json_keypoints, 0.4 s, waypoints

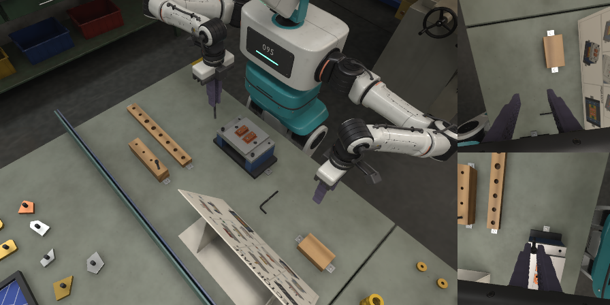R 344 -44 220, 2 0 -100, -100 0 -2, 12. L 330 418 191, 0 0 -100, 100 0 0, 53. Base. Camera 820 542 983, -39 -42 -82, -74 67 1
{"right": {"points": [342.4, -43.5, 339.7, 360.5, -43.5, 220.0, 328.1, -43.6, 219.4]}, "left": {"points": [329.8, 417.8, 310.9, 366.4, 418.0, 191.0, 293.5, 417.7, 190.9]}, "base": [0.0, 0.0, 0.000]}

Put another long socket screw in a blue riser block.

{"right": {"points": [263.0, -9.3, 324.9, 273.6, -9.0, 204.9, 253.3, -9.0, 204.8]}, "left": {"points": [329.5, 417.8, 310.7, 366.2, 418.0, 190.8, 293.4, 417.7, 190.6]}}
